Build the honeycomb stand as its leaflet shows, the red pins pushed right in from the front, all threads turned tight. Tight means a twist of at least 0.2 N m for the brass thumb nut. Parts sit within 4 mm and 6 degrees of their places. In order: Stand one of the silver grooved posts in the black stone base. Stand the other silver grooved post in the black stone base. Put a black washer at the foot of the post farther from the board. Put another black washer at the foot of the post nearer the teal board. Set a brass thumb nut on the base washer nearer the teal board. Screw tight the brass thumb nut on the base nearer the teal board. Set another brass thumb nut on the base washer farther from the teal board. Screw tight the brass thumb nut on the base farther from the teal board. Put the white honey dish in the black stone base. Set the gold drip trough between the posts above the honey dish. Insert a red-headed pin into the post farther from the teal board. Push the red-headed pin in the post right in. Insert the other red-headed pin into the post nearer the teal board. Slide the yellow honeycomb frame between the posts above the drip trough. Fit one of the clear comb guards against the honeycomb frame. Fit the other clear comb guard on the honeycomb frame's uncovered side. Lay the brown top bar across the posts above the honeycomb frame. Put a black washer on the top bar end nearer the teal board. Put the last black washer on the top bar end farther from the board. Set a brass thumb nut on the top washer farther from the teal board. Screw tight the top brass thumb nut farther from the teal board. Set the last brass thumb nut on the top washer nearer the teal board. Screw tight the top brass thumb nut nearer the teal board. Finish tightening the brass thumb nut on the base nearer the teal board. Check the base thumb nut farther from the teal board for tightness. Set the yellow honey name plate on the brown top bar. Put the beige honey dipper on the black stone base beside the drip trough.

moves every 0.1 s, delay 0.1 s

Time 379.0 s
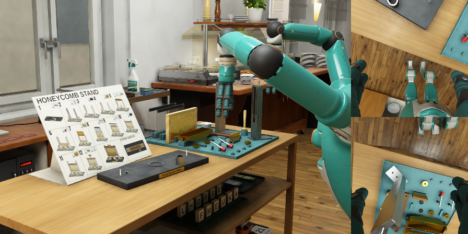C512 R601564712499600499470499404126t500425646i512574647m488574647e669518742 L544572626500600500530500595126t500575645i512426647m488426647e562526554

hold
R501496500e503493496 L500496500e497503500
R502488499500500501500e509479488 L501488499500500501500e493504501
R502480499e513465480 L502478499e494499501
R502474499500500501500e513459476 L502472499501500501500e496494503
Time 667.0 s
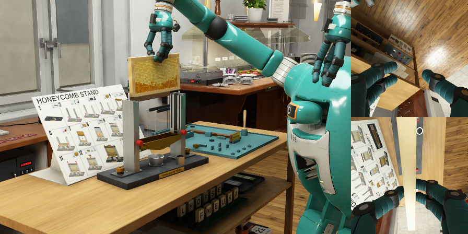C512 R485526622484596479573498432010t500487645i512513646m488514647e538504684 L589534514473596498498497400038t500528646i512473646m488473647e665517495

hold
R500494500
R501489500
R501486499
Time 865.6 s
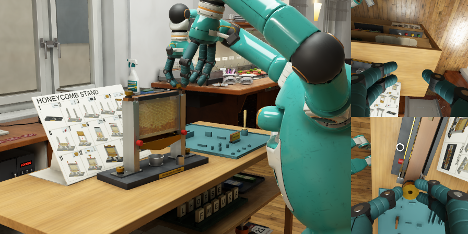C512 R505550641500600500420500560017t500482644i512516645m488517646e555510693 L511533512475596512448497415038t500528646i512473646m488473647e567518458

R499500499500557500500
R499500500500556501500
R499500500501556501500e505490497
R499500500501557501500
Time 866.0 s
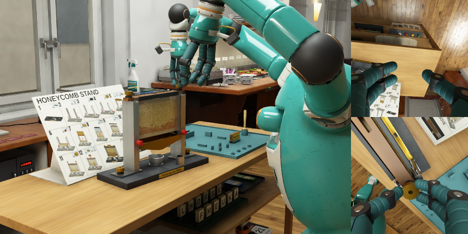C512 R504550641500600500482500598017t500482644i512516645m488517646e556507693 L511534512475596512448497415038t500528646i512473646m488473647e567518458

R499500500500557501500
R499500500500557501500
R499500501500557501500e504490497
R499500501501557501500
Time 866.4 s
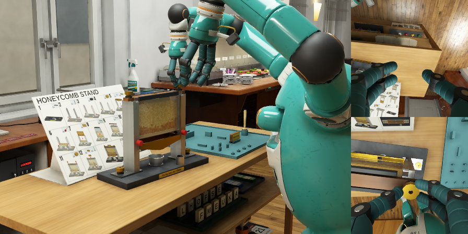C512 R504550641500600500571500570017t500483644i512516645m488517646e558503691 L511534512475596512448497415038t500528646i512473646m488473647e567517458

R500499501501556501500
R500500501500556501500e505491496 Le501500500
R500500501500557501500
R500499501500557501500
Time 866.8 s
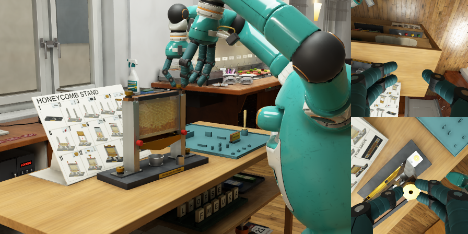C512 R504550642500600500600500503017t500483644i512516645m488517646e560500690 L511534512476596512448497415038t500528646i512473646m488473647e568517458

R500499501501557501500e507489495
R501500501501557501500
R500500500500556501500
R501499500500556501500
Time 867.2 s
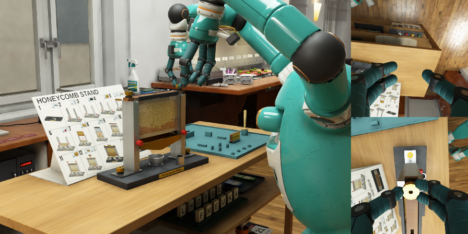C512 R504550642500600500559500419017t500483644i512516646m488517646e563495687 L511534512475596512448497415038t500528646i512473646m488473647e568517458

R501499500500557501500t500508497i500494498m500492498e506488492
R501499500501557501500t500503499i500498499m500497499
R501499500501554501500t500499500i500501500m500501500
R500500500500535500500t500498500i500502500m500502500
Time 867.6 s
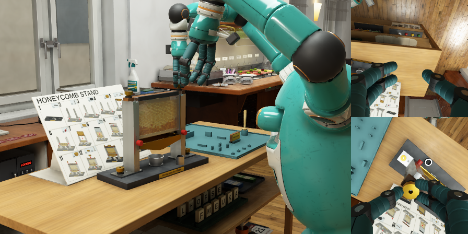C512 R504550642500600500488500401018t500482645i512516646m488518646e565491685 L511533512475596512448497415038t500528646i512473646m488473647e568517458

R500500501500513500500t500497500i500503500m500503500
Rm500502500
Rm500501500
R499500500500497500500i500501500
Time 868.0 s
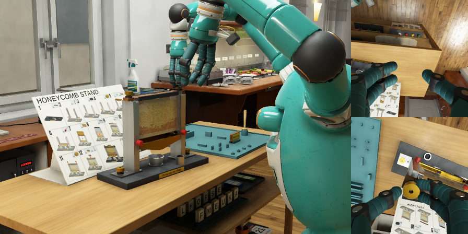C512 R505550642500600500467500406024t500479645i512519646m488521646e566490684 L511534512475596512448497415038t500528646i512473646m488473647e568517458

R499500500500478500500
R499501500499456499500e496507505
R499501500499446499500i500501500
R499500500500444499500t500499500i500502500m500501500
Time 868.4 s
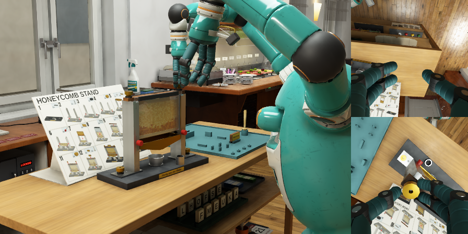C512 R504550642500600500511500401024t500479645i512520646m488521646e565491685 L511534512475596512448497415038t500528646i512473646m488473647e568517458

R500500500500444499500t500498500
R499500500500443499500
R499500499500443499500t500499501i500501501e495508504
R500501499499443499500m500501501 Le498503499
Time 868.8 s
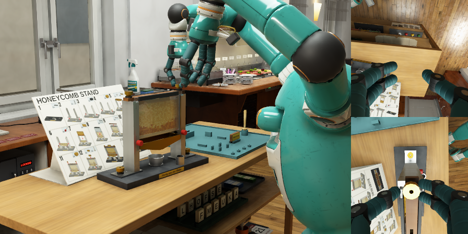C512 R504550642500600500588500452027t500477645i512522646m488521646e561497688 L511534512475596512448497414038t500528646i512473646m488473647e568517458

R500500499499443499500
R500501499500444499500
R500500499500444499500t500499500e495507502
R500500499500443499500
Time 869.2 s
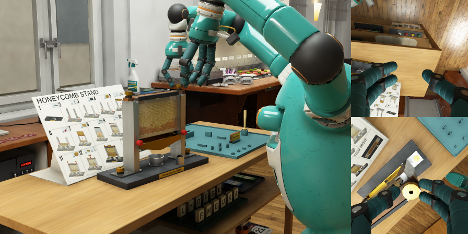C512 R504550642500600500594500535028t500477646i512522647m488522647e559501690 L511534512475596512448497414038t500528646i512473646m488473647e567518458

R500500499499443499500
R501500500499444499500
R501500500500444499500e497507503
R501500500500443499500
